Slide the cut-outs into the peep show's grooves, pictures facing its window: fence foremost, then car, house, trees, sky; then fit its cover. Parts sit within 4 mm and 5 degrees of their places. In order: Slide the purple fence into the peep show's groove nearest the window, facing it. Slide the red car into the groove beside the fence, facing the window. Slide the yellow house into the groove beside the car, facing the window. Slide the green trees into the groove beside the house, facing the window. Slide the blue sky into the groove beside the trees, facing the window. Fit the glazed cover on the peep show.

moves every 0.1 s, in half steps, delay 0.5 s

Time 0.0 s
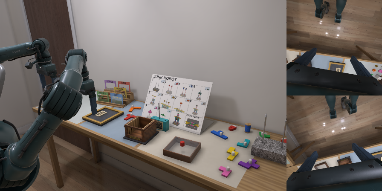C520 R435596467501600500425500566110e443557394 L378590522500600500426500567110e305552519

hold
R500496500 L500496500
R500486500e500486500 L500486500e500486500
R500472500e500470500 L500472500e500470500
R500460500e500460500 L500460500e500460500
R500450500e498458501 L500452500e502458499
R500450500e498458501 L500452500e502458499
R500456500e500458500 L500456500e500458500
R500460500e500458500 L500458500e500458500
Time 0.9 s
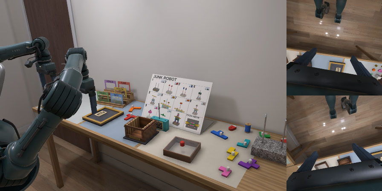C520 R435592467500600500425500566110e443554394 L378587522500600500426500567110e305548519

R500458500e500458500 L500456500e500458500
R500458500e500460500 L500458500e500460500
R500460500e500460500 L500460500e500460500
R500462500e500460500 L500464500e500460500
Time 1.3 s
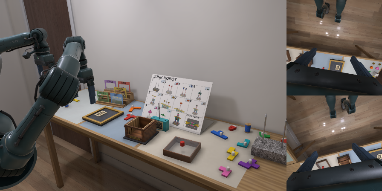C520 R435582467501600500425500566110e442545394 L378576522500600500426500567110e305539519

R500464500e500460500 L500464500e500460500
R500462500e500460500 L500462500e500460500
R500460500e500460500 L500460500e500460500
R500466500e502462499 L500466500e498462501
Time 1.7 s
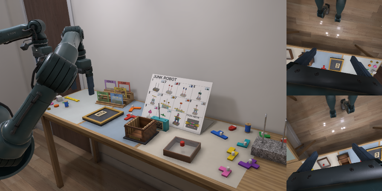C520 R435573467500600500425500566110e442536394 L378567522500600500426500567110e305530519

R500478500e503468498 L500478500e498468504
hold
hold
R500500500
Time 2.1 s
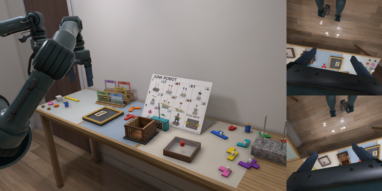C520 R435564467500600500425500566110e442527394 L378559522500600500426500567110e305521519

L500496500
hold
B501500499
B505502493
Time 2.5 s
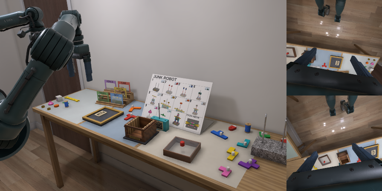C520 R435562467500600500425500566110e443523394 L378556522500600500426500567110e305517520

B513505483
B522509471
B531512460
B539515450
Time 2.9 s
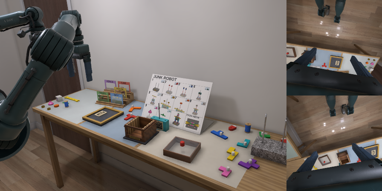C520 R435562467501600500425500566110e443523394 L378556522500600500426500567110e305517520

B545517441
B551518433
B555519428
B558520425
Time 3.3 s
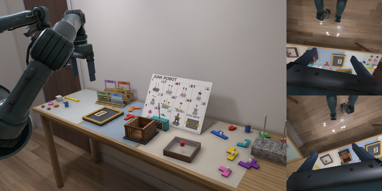C520 R441562468501600501431500572110e443523394 L389556527500600500431500573110e316517531

B560521422
B560521421
B559520423
B556519427
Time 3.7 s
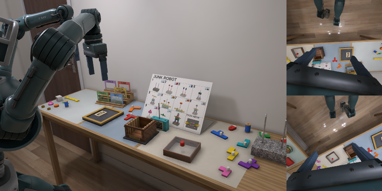C520 R456562468501600500446500584110e444523396 L417556536500600500447500585110e346517554

B552518433
B548517437
B540515447
B533513455
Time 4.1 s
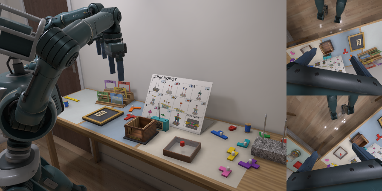C520 R475562465501600500467500595110e446523397 L453556540500600500468500595110e388517574

B525510466
B517506478
B508503490
hold
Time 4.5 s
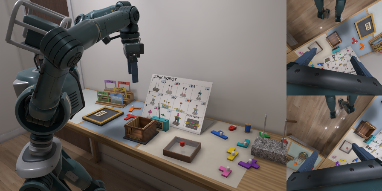C520 R489562458500600500486500599110e448523397 L482556537500600500487500599110e424517582

hold
hold
hold
L501516509500492500460
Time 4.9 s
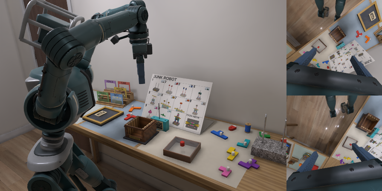C520 R494562455500600500493500600110e448523397 L493556534500600500494500600110e438517583

L499534522500482500460e500516531
L498556540500472500460e500532551
L499572557499462498460e499546568
L495576570499456498460e489548572
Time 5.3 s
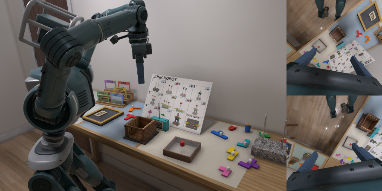C520 R494562455501600500493500600110e448523397 L492556534500600500494500600110e438517583

L494572576499454498460e485554572
L491570582500452500460e478558569
L490564585500454500463e474564566
L488558589502454499500e467564562
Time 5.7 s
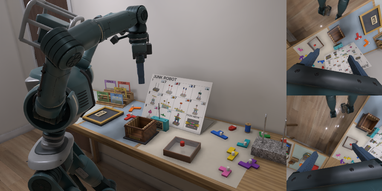C520 R494562455501600500493500600110e448523397 L492567542501600500474500596082e438524594

L486552594502452499500e461568560
L483546594501454497500e457572553
L480544596500454500500e451570547
L477540598500454500500e450574541
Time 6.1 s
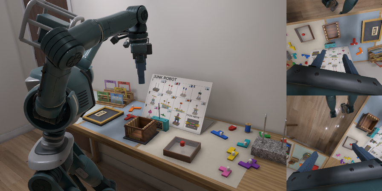C520 R494562455501600500493500600110e448523397 L490582559501600499442501581046e433536609

L473536600502454499500e449576535
L471534601502452499500
L470530602500452500500
L466526599500454500500
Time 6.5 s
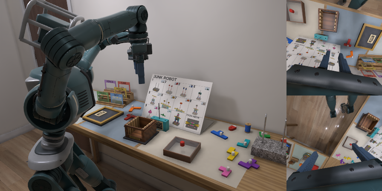C520 R494562455501600500493500600110e448523397 L487593580503600500417502556027e424552621

L463524599502454499500
L459520599502452499500
L458518597502454499500
L456518598502454499500
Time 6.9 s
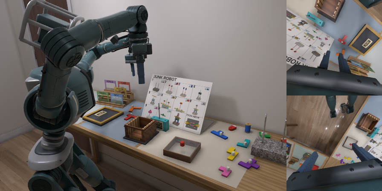C520 R494562455501600500493500600110e448523397 L481601602503600501403503523027e412568627

L453516598502454499500e460534496
L449514595502452499500e462522495
L446514593502452499500e466516494
L445512591502454499500e471514494
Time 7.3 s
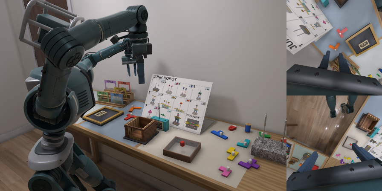C520 R494562455501600500493500600110e448523397 L472605623503600502401504488027e402582628

L441512593500454500500e471504494
L437512591500454500500e471498494
L435512587502454499500e475490496
L434512585502454499500e474486495
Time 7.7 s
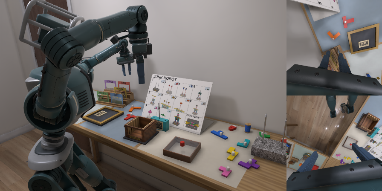C520 R494562455501600500493500600110e448523397 L461609644504600503411505454027e394588627

L433512584502456499500e477474497
L431516583502468499500e482478497
L431520580502484499500
L434526577502494499500
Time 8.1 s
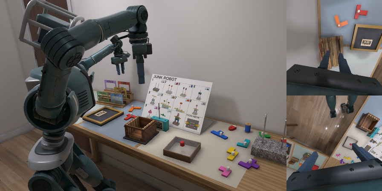C520 R494562455501600500493500600110e448523397 L448612664503600503433504426027e388588626

L437534570
L452540552
L470542532
L487534517
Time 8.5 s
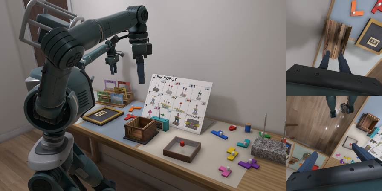C520 R494562455501600500493500600110e448523397 L433616681502600504453505412027e384585625

L497524507
L503514501
L502508499
L500504500
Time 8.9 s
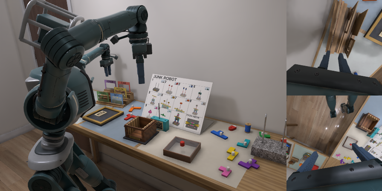C520 R494562455501600500493500600110e448523397 L422624693503600504454505412027e385584626

hold
hold
hold
L509506507500502500500
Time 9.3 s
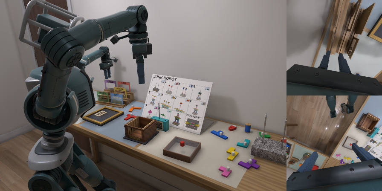C520 R494562455501600500493500600110e448523397 L421628694503600505453505412027e384584626

L514516512
L512528512499502498500
L506536506
L501536502e498512497
L500528500502500499500
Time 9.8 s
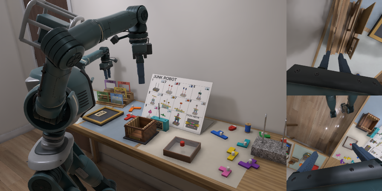C520 R494562455501600500493500600110e448523397 L422628694503600505453506412027e385584626

L500514500
hold
hold
L500500500500500500473
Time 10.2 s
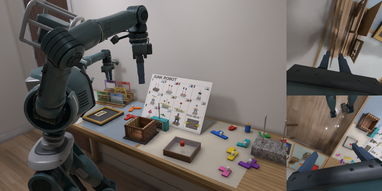C520 R494562455501600500493500600110e448523397 L423635696503600504452505412027e388585626

hold
hold
hold
hold
hold
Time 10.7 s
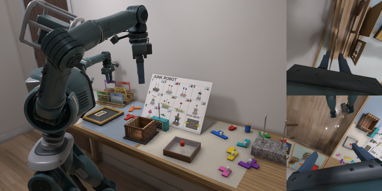C520 R494562455501600500493500600110e448524398 L423637696504600505452506412027e387585626

hold
hold
L500484500
L500464500
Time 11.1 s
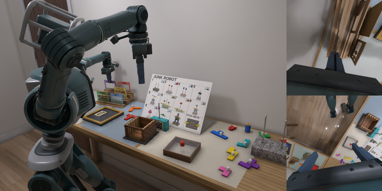C520 R494562455501600500493500600110e448524398 L423637696504600505452506412002e387585626

L500442500
L500426500
L500412500
L502406499
L506424494498500501500
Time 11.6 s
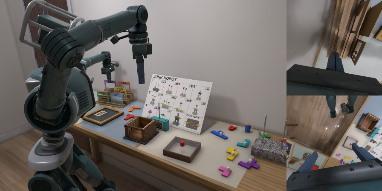C520 R494562455501600500493500600110e448524398 L423635696504600505452506412002e387585626

L511450487
L526472466
Re500498500 L542486442499500498500e471516494
L552496423e462518490
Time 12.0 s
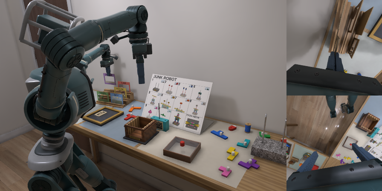C520 R494562455501600500493500600110e448524398 L423618696504600505452507412002e391581627

L559502411497502499500e462506490
L561504403497502499500e463488492
L559504404496502498500e470482492
Re500500500 L558506403e477474493
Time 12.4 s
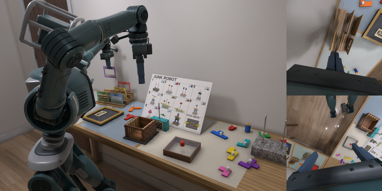C520 R494562455501600500493500600110e448523398 L427608690503600505452506412002e390582627

L556506402496502498500e488478495
L554506398495502499500
L553506397
L550508396496502498500
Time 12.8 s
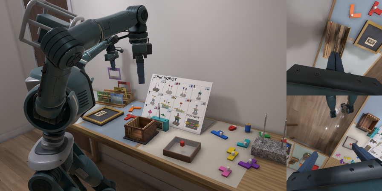C520 R494562455501600500493500600110e448523397 L440608671504600504451506413002e382581625

L546508398495502496500
L544508397
L541510397496502498500
L540510395
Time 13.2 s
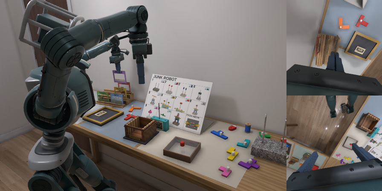C520 R494562455501600500493500600110e448523397 L451609650505600502450504414002e381578625

L535508395495502499500
L534508393
L532510393496502498500
L528510395
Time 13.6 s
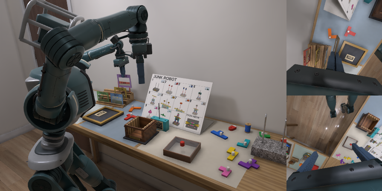C520 R494562455501600500493500600110e448523397 L461611628506600500449503414002e386577626

L526510394497502499500
L525510392497502499500
Re500500500 L522512392e586502496
L519512391496500498500e589496489
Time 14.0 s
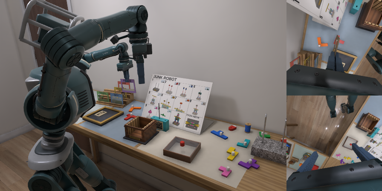C520 R494562455501600500493500600110e448523397 L468613605507600498448502415002e396578628

L516510390
L515514391497502499500
L513514392
L510516392497500499500
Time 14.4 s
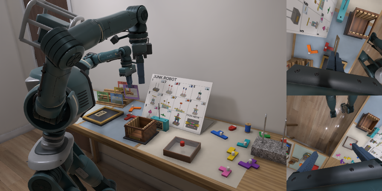C520 R494562455501600500493500600110e448523397 L473615581508600496447501415002e414579628

L505516395e599500444
L502516413e578496451
L503514431
L503514459
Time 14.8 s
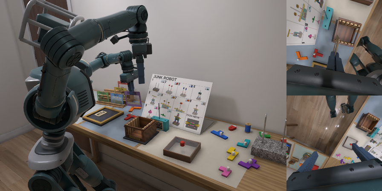C520 R494562455501600500493500600110e448523397 L477618558509600495446501416002e437579622

L501514478
L500510493
L499506498
hold
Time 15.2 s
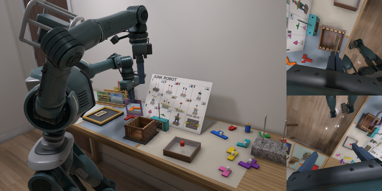C520 R494562455501600500493500600110e448523397 L477621537509599495446500416002e455579611

L500502500
hold
hold
L504520502500502500500
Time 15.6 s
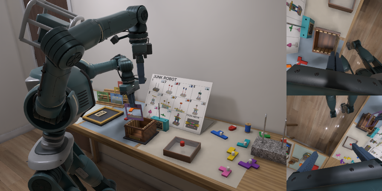C520 R494562455501600500493500600110e448523397 L478624532509599494446500416002e457580609

L505538504
L504540502
L500532500
L497522502
L495514503
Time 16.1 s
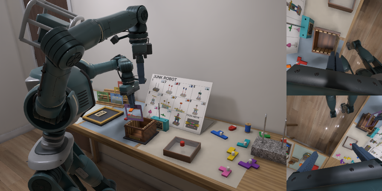C520 R494562455501600500493500600110e448523397 L478624532509599494446500416002e457581609

L500512500503500505500
L504518495506502510500
L506530494508502514500
L507542496507500512500
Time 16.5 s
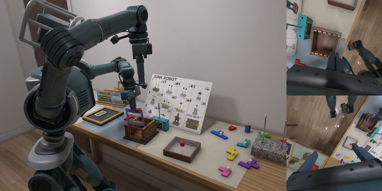C520 R494562455501600500493500600110e448523397 L478632533508599494445500416002e456585609

L503552498
L502556499501500502500
L500546500
L500532500
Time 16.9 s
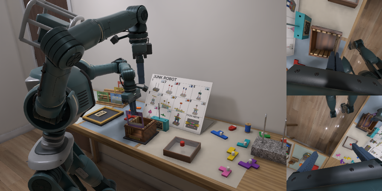C520 R494562455501600500493500600110e448523397 L479636532504600497445500417002e459587607

L500514500
L500504500
hold
hold
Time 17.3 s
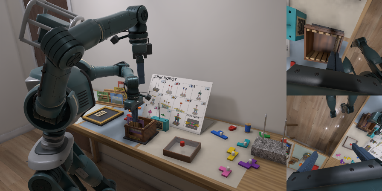C520 R494562455501600500493500600110e448523397 L479647532500600499445499416002e460592605

L500500500500500500512
hold
hold
hold
hold
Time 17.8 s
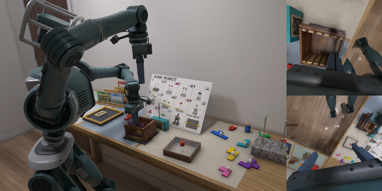C520 R494562455501600500493500600110e448523397 L479650532500600499445499416002e460593605

hold
L500484500
L500468500
L500454500e506470499
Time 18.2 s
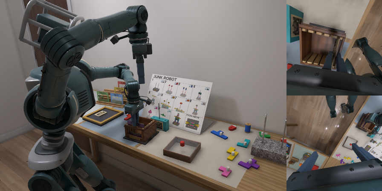C520 R494562455501600500493500600110e448523397 L479650532500600499445499416014e460593605

L499452503500500500513
L502460520
L504470542
L504478570
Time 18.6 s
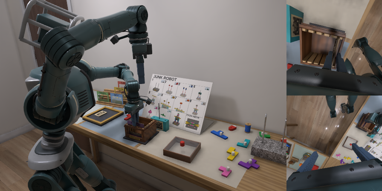C520 R494562455501600500493500600110e448523397 L479647532500600499445499416014e460591605

L505482590501498502500
L503484603503498501500
L502484608
L500486609502498499500
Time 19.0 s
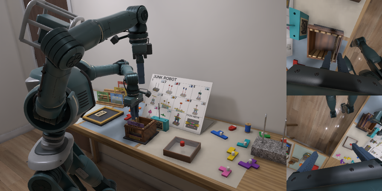C520 R494562455501600500493500600110e448523397 L480638535500600499445500416027e457586609

L497488609
L494490608502498499500
L493490606
L491490606503498501500
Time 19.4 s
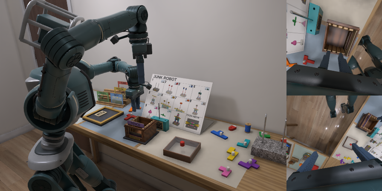C520 R494562455501600500493500600110e448523397 L481634555500600500446500416027e440584621

L488490605503498501500
L484492607503498498500
L483492608503496498500
L480492607
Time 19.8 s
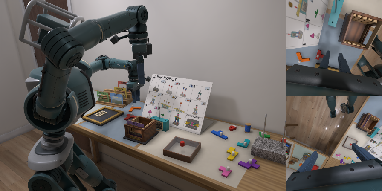C520 R494562455501600500493500600110e448523397 L480632578501600500447501415027e420582627

L479492606503498501500
L475492608503498501500
L473492604502498499500
L471494603502498499500
